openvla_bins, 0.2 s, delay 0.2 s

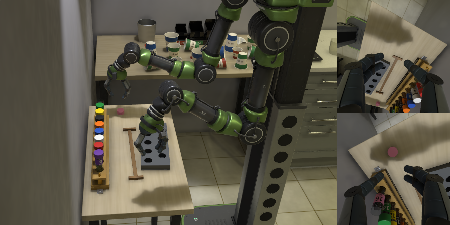R -242 -85 1908, -4 84 54, 98 13 -14, 43, tips 0 -31 145, 12 30 147, -12 30 147. L -65 136 1460, -4 84 55, -89 22 -40, 44, tips 0 31 145, 12 -30 147, -12 -30 146. Base. Camera 1984, 4 -84 -54

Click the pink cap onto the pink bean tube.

128 140 139 127 130 128 87 128 128 128 128 128 128 128 128 128 128 128 128 128 128 128 88 128 128 128 128 128 128 128 128 128 128 128 128
